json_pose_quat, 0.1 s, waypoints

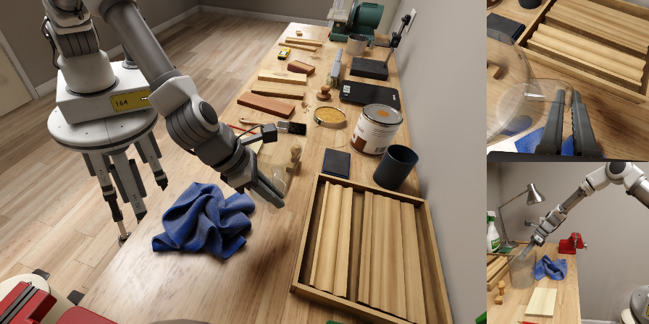R 610 304 85, 25 58 -77, 90 -43 -3, 9. Camera 876 85 508, -64 33 -69, 43 90 3
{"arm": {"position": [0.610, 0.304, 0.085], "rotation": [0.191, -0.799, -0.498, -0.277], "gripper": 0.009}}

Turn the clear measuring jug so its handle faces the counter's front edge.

{"arm": {"position": [0.610, 0.304, 0.091], "rotation": [0.195, -0.798, -0.499, -0.278], "gripper": 0.000}}
